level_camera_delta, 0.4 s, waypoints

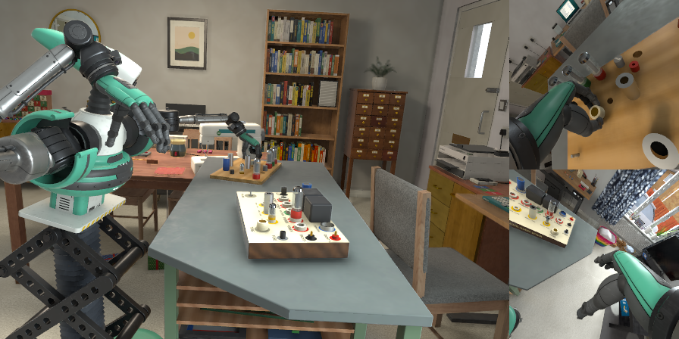R -232 145 753, 1 100 0, 99 -1 -15, 96, tips 15 -12 123, 21 106 124, 4 106 125, -13 107 122, -28 104 102. L 2 400 1787, 0 100 -1, -99 0 15, 23, tips 15 -28 124, 24 -66 125, 6 -66 125, -10 -40 64, -21 -39 58. Base. Camera 433, 1 24 97, 100 -5 0

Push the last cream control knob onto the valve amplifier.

R500500500 L500469493500501500484t502475492i499512497m500514495r500500496l501500496 B500500500
